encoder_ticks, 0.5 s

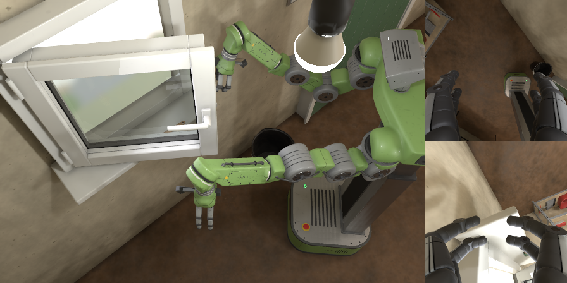R joints -3 50 68 18 129 154 16, 664 -113 1223, 33 23 -92, -37 92 11, 41, tips 18 -32 134, 18 24 131, -18 24 131, -18 -24 131. L joints 20 112 -5 8 64 -153 134, 646 405 1248, 0 0 -100, 0 -100 0, 126, tips 18 74 147, 18 -74 147, -18 -74 147, -18 74 147. Torso joints 673. Camera 545 872 2526, 7 -48 -87, -100 -9 -3
2015,2615,2821,2256,3513,3799,2225,41,18,-32,134,18,24,131,-18,24,131,-18,-24,131,2278,3325,1987,2139,2780,307,3575,126,18,74,147,18,-74,147,-18,-74,147,-18,74,147,673

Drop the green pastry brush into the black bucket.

1932,2767,2561,2360,3623,3649,2349,25,18,-25,130,18,22,131,-18,22,131,-18,-22,130,2278,3326,1987,2138,2781,307,3575,126,18,74,147,18,-74,147,-18,-74,147,-18,74,147,673
